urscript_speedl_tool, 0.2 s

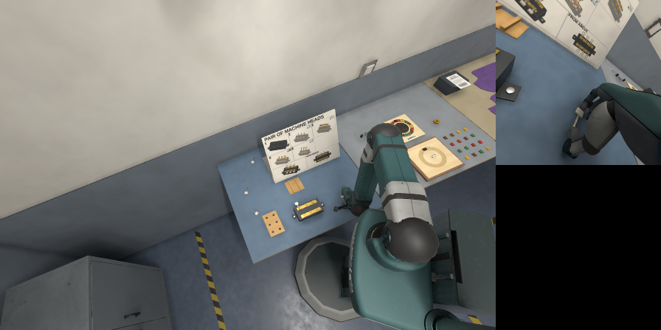R 354 1208 425, 1 100 0, 13 0 99, 24, tips 16 19 106, 17 74 107, 6 44 71. Base. Camera 1205, -12 87 49, 99 13 0

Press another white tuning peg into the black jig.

speedl(in_tool([0.000, 0.000, 0.000, 0.00, 0.00, 0.00]), a=5)
rq_move(230)
set_thumb([0.000, 0.000, 0.000])
set_index([0.000, 0.000, 0.000])
set_middle([0.000, 0.000, -0.006])
set_base([0.000, 0.000, 0.00])
